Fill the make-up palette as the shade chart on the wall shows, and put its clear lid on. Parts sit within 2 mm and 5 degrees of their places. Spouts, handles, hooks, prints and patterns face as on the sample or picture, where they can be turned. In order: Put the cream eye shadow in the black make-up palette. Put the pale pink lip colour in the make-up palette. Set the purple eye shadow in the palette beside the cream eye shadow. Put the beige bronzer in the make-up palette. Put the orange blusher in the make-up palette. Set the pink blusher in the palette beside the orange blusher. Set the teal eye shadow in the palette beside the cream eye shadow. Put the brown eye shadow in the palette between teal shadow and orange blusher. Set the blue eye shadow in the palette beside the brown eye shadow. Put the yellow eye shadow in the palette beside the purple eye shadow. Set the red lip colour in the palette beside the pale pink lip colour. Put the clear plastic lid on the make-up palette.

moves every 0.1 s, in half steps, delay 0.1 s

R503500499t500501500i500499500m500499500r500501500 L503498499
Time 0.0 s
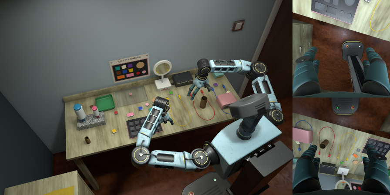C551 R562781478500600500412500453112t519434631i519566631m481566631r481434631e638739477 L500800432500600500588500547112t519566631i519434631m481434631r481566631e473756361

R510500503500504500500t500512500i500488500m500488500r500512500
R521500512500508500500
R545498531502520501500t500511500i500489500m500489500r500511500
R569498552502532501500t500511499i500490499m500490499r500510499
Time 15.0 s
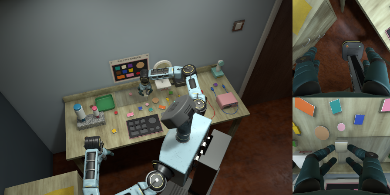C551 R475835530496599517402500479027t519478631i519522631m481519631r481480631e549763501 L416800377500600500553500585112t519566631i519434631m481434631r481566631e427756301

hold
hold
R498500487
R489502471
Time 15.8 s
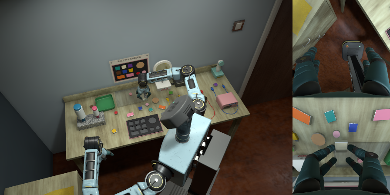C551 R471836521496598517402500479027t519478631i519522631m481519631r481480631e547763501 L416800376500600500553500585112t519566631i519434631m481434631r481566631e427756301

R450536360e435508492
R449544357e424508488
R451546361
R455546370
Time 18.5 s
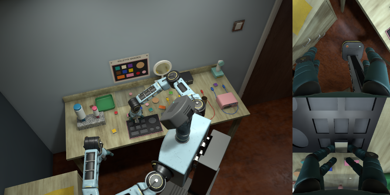C551 R457853483496599517403500478027t519478631i519522631m481519631r481480631e526769497 L416800376500600500553500585112t519566631i519434631m481434631r481566631e427756301

R503510499
hold
hold
hold
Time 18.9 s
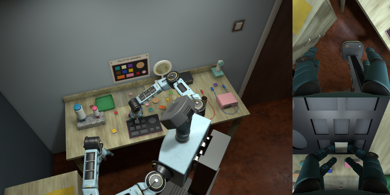C551 R457854483496599517403500478027t519478631i519522631m481519631r481480631e526770497 L416800376500600500553500585112t519566631i519434631m481434631r481566631e427756301

hold
Rt500501500i500499500
Rt500499500i500501500
Rt500498500i500502500m500502500r500498500
Rt500495500i500505500m500505500r500495500
Ri500505500m500505500r500495500
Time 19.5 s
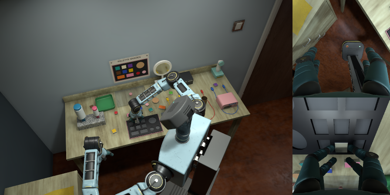C551 R457854483496599517403500478029t519477631i519523632m481520631r481480631e526770497 L416800376500600500553500585112t519566631i519434631m481434631r481566631e427756301

Rm500504500r500496500
hold
hold
R500492500i500499500m500502500r500499500
R501478498r500499500
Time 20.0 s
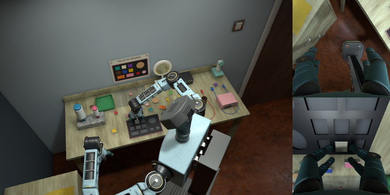C551 R457855483496599517403500478038t519473631i519528632m481525631r481475631e526770497 L416800376500600500553500585112t519566631i519434631m481434631r481566631e427756301

R502464504497500501500
R508456509496500500500
R519456527488500497500
R532464544478500494500
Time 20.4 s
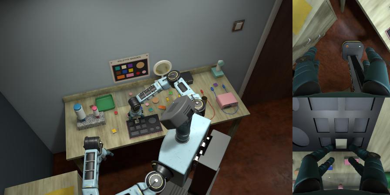C551 R457850484496599516403500478037t519473631i519527632m481526631r481474631e527769497 L415800376500600500553500585112t519566631i519434631m481434631r481566631e427756301

R543474562469500494500
R549486575463500492500e555496513
R554494582458502492500
R555496588457502491500
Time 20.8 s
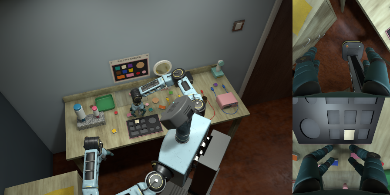C551 R462846491499600503403500478037t519473631i519527632m481526631r481474631e535767500 L416800376500600500553500585112t519566631i519434631m481434631r481566631e427756301

R556500586455500490500
R558502587457500491500
R553506580458500492500
R548514569465500493500
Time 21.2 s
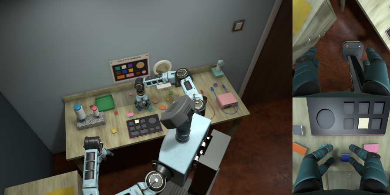C551 R471846504505598479402500478037t519473631i519527632m481526631r481474631e540769500 L416800376500600500553500585112t519566631i519434631m481434631r481566631e427756301

R535520551474500494500
R523522532484500495500
R512516516492500498500
R508510507
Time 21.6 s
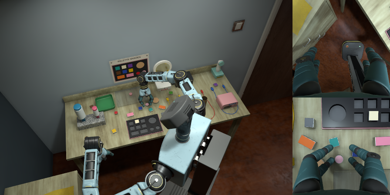C551 R477848513508593463402499478037t519473631i519527632m481526631r481474631e537773499 L416800376500600500553500585112t519566631i519434631m481434631r481566631e427756301

hold
R503500499
hold
hold
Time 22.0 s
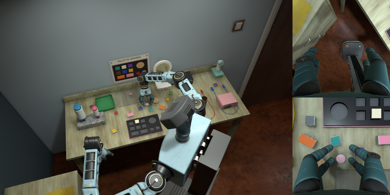C551 R477850514508592462402500478037t519473631i519527632m481526631r481474631e536774499 L416800376500600500553500585112t519566631i519434631m481434631r481566631e427756301

hold
hold
hold
R499498497
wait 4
R504506500t500501500
R506514501
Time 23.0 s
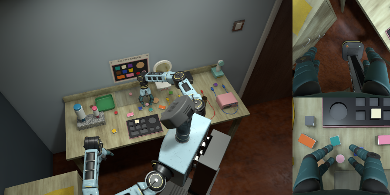C551 R477850514508592462402500478037t519473631i519527632m481526631r481474631e536774499 L416800376500600500553500585112t519566631i519434631m481434631r481566631e427756301

R507522504
R505526503
R504526500
R503524499
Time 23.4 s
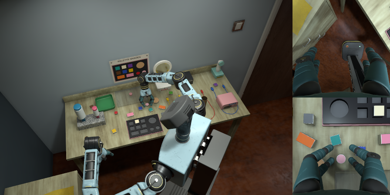C551 R478853515508592462402500479036t519474631i519527632m481526631r481474631e535775499 L416800376500600500553500585112t519566631i519434631m481434631r481566631e427756301

R501516498
hold
hold
hold
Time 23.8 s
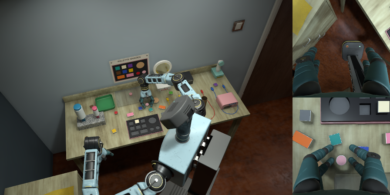C551 R478856515508592462402500478036t519474631i519527632m481526631r481474631e534777498 L416800376500600500553500585112t519566631i519434631m481434631r481566631e427756301

hold
Rt500506500i500494500m500495500r500505500
hold
Rm500495500r500505500
Rt500503499i500495499m500497499r500503499
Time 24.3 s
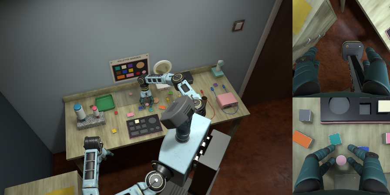C551 R478856515508592462402500478027t519479631i519522632m481523631r481478631e534777498 L416800376500600500553500585112t519566631i519434631m481434631r481566631e427756301

R503490499t500501500i500498500m500498500r500502500
R503476499e502486504
R505460491t500499500e511476509
R508452479m500498500
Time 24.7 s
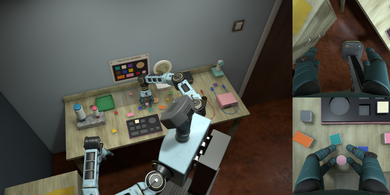C551 R478854515508592462402500479023t519480631i519520631m481521631r481479631e535776498 L416800376500600500553500585112t519566631i519434631m481434631r481566631e427756301

R517452454
R527460426r500502500
R538470395m500498500
R546482374
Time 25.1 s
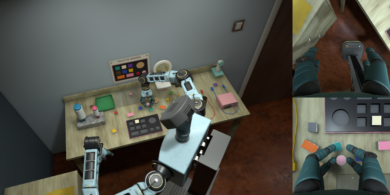C551 R480848508508592463402500479024t519480631i519520631m481521631r481479631e541772500 L416800376500600500553500585112t519566631i519434631m481434631r481566631e427756301

R552490359m500497500
R553496353
R553498350
R553500350r500503499e546492497
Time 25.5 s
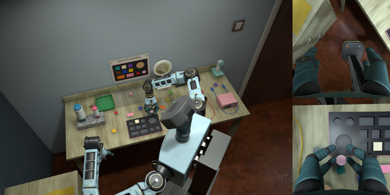C551 R487846488508593463402500479024t519480631i519520631m481520632r481479632e554770501 L416800376500600500553500585112t519566631i519434631m481434631r481566631e427756301

R548504361
R543510379m500497499
R534516406
R524518440
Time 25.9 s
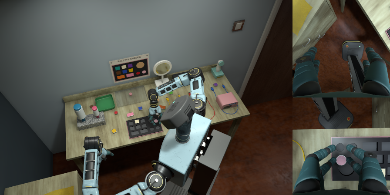C551 R494847467508593463402500479024t519480631i519520631m481520632r481479631e560769500 L416800376500600500553500585112t519566631i519434631m481434631r481566631e427756301

R513514466r500503499
R507510483498500499500m500497498
R504504493
hold
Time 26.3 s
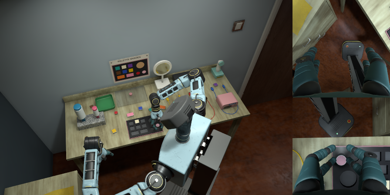C551 R496849462508592462402500479024t519480631i519520631m481520631r481479631e561770500 L416800376500600500553500585112t519566631i519434631m481434631r481566631e427756301

Rr500504499
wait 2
R501506498
R499514497m500497500
R499518497
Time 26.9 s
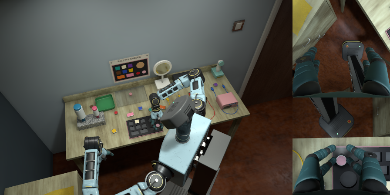C551 R496850462508592462402500479024t519480631i519520631m481520631r481479631e560770500 L416800376500600500553500585112t519566631i519434631m481434631r481566631e427756301

R499518497
R501516498r500504499
R501512498
R501508498m500496499
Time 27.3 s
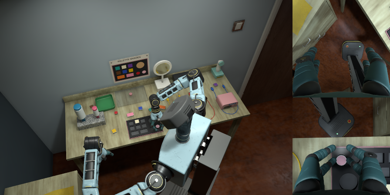C551 R496853461509592462402500478024t519480631i519520631m481521631r481480631e559771500 L416800376500600500553500585112t519566631i519434631m481434631r481566631e427756301

hold
hold
hold
hold
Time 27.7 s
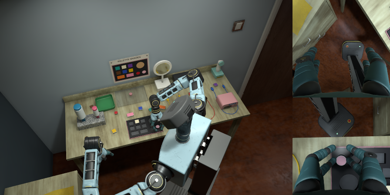C551 R496854461508592462402500479024t519480631i519520631m481520631r481480631e559771500 L416800376500600500553500585112t519566631i519434631m481434631r481566631e427756301

Rt500493500i500507499m500504499r500497499
Rm500505499r500495499
Ri500506500m500506500r500495499
Rr500496500
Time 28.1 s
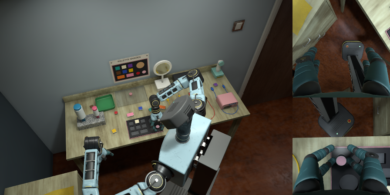C551 R496854461508592462402500479033t519475631i519524631m481522630r481478631e559771500 L416800376500600500553500585112t519566631i519434631m481434631r481566631e427756301

R502494501r500497501
R502480501i500501500
R508462507502502501500
R524438523504508500500
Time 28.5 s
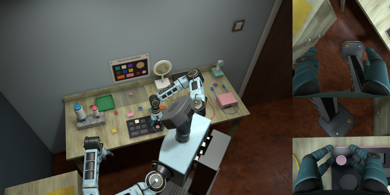C551 R496853461509592462402500478038t519473631i519527631m481526631r481473631e559771500 L416800376500600500553500585112t519566631i519434631m481434631r481566631e427756301

R545428547508516502500
R571436573513524501500
R592456593518532501500
R604476604521536500500
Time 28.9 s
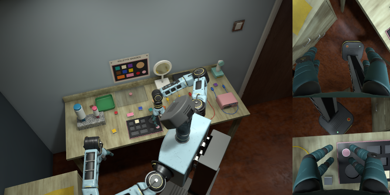C551 R501844467505593465401500485038t519473631i519527631m481526631r481473631e570767498 L415800376500600500553500585112t519566631i519434631m481434631r481566631e427756301

R610490610522538499500
R614496610522538499500e611484428
R617498610523540497500e601488427
R618498608524540495500e589490427
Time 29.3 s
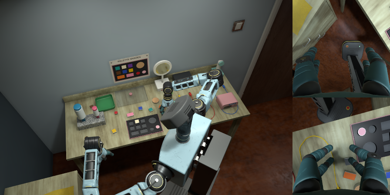C551 R516841484499597474400500504038t519473631i519527631m481526631r481473631e589764489 L416800376500600500553500585112t519566631i519434631m481434631r481566631e427756301

R619498606525540493500e575490428
R621500605525540493500e560490433
R622500604523540492500e552490438
R623500602523540492500e541492445
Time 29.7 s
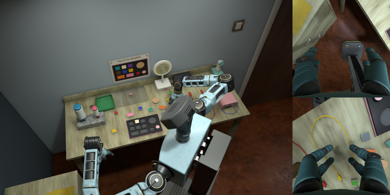C551 R534841500496599486403500525038t519473631i519527631m481526631r481473631e602763478 L416800376500600500553500585112t519566631i519434631m481434631r481566631e427756301

R624500600522538490500e530492457
R625500598523538488500e523492465
R628500598521540487500e519496472
R629498596521540487500
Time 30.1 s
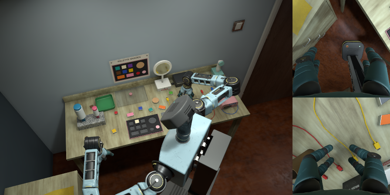C551 R552841516499600498410500544038t519473631i519527631m481526631r481473631e608761470 L416800376500600500553500585112t519566631i519434631m481434631r481566631e427756301

R630498594520540486500
R631500593521540484500
R631500593519540483500
R631500590519540483500e493504512
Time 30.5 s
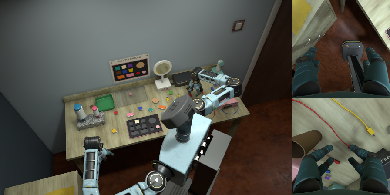C551 R571841531506600507421500561038t519473631i519527631m481526631r481473631e609761468 L416800376500600500553500585112t519566631i519434631m481434631r481566631e427755301

R634498587517540482500e489510519
R635498586518540481500
R636498584517540480500
R636500581517538480500
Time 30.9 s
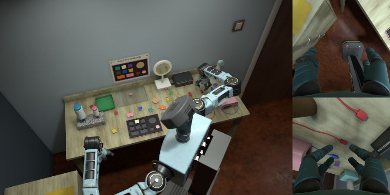C551 R591841545516598513436500576038t519473631i519527631m481526631r481473631e608762470 L416800377500600500553500585112t519566631i519434631m481434631r481566631e427756301

R635508578515538479500
R627524572512536479500
R612540563511532481500
R581544545508522486500
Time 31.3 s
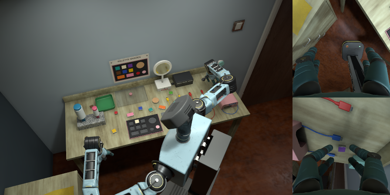C551 R611843557528595515452501588038t519473631i519527631m481526631r481473631e602763478 L416800377500600500553500585112t519566631i519434631m481434631r481566631e427756301

R550540529506512490500
R526524515
R512510507505502496500
hold
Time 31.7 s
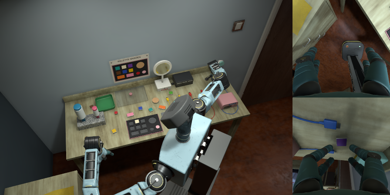C551 R622850563535593514461501592038t519473631i519527631m481526631r481473631e594766486 L416800377500600500553500585112t519566631i519434631m481434631r481566631e427756301

hold
hold
hold
R504512498
R504524498
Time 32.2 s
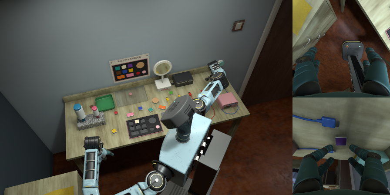C551 R622850563536592515461500592038t519473631i519527631m481526631r481473631e593767486 L416800377500600500553500585112t519566631i519434631m481434631r481566631e427756301

R504532498
R503532499
R503522499
hold
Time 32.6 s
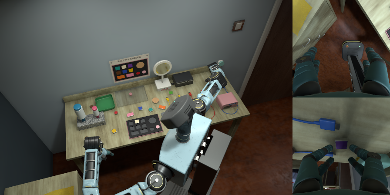C551 R623854563536592515461500592038t519473631i519527631m481526631r481473631e590768488 L416800377500600500553500585112t519566631i519434631m481434631r481566631e427756301

hold
hold
R499498497
hold
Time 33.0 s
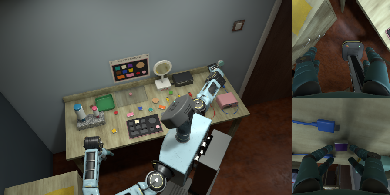C551 R623856564536592515461500592038t519473631i519527631m481526631r481473631e589768489 L416800377500600500553500585112t519566631i519434631m481434631r481566631e427756301

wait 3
R499496497
hold
hold
R500498496
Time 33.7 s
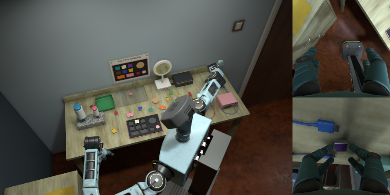C551 R623856564536592515461500592038t519473631i519527631m481526631r481473631e589768489 L416800377500600500553500585112t519566631i519434631m481434631r481566631e427756301

hold
hold
hold
Rt500505500i500495500m500496500r500505500
hold
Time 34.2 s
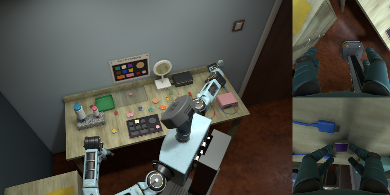C551 R623856563536592515461500592038t519473631i519527631m481526631r481473631e589768489 L416800377500600500553500585112t519566631i519434631m481434631r481566631e427756301

Rt500505500i500495500m500496500r500505500
Rt500503499i500495499m500496499r500505499
Rt500508498i500487496m500487497r500513496
Rt500510497i500483494m500484495r500516494
